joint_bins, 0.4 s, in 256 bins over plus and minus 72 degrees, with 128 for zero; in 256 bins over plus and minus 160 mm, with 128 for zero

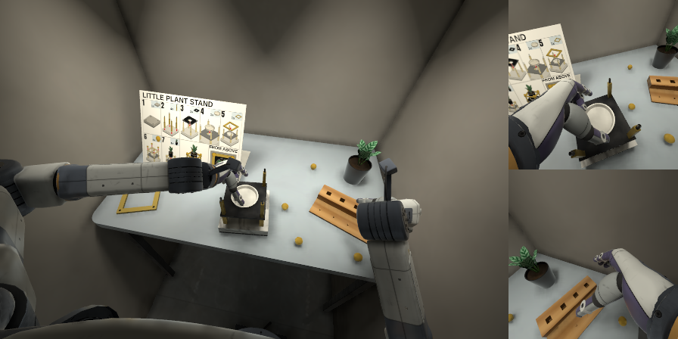R joints 6 13 -17 130 -32 -102 103, 499 -270 993, 64 6 -76, 9 -100 0, 96, tips 15 -12 123, 21 106 124, 4 106 125, -13 107 122, -28 104 102. L joints 63 58 -85 126 30 -55 99, 494 120 976, 6 -46 -89, -99 -11 0, 62, tips 15 6 124, 15 -98 126, 6 -43 74, -10 -40 66, -21 -39 59. Torso joints 771. Base. Camera 127 15 1480, 65 13 -75, 19 -98 0

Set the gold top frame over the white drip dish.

128 128 128 128 128 128 128 255 128 128 128 128 128 128 128 128 128 128 128 128 128 128 128 128 144 132 134 121 128 123 79 129 116 115 129 138 114 128 128 128 128 128 128 128 128 128 128 128 128 128
